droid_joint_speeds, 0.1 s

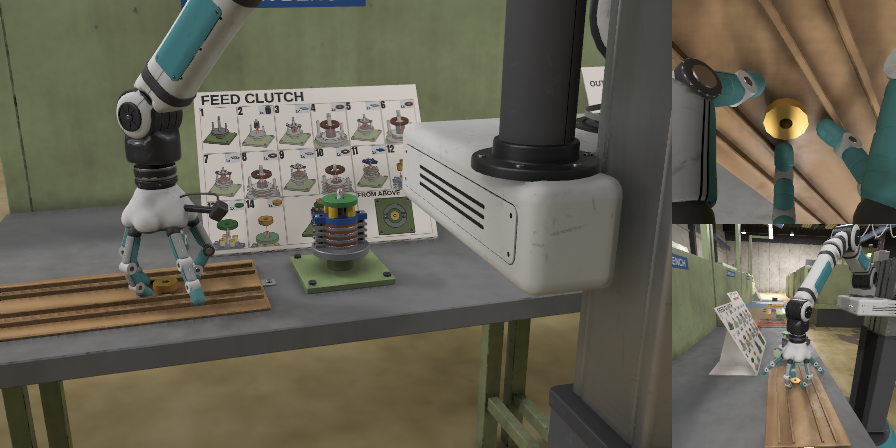R joints -49 61 75 0 44 -46, 479 481 21, 0 0 -100, -8 100 0, 59, tips 0 -37 146, 111 -36 131, 22 30 146, -22 31 146, -113 -36 129. Torso joints 755. Base. Camera -495 430 406, 93 -20 -30, -22 -98 -1

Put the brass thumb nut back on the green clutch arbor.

[0.00, 0.00, 0.00, 0.00, 0.00, 0.00, 0.67, 0.000, 0.000, 0.000, 0.000, 0.000, 0.000, 0.000, 0.000, 0.000, 0.004, -0.009, 0.000, 0.000, 0.000, 0.000, 0.000, 0.000, 0.000, 0.00]
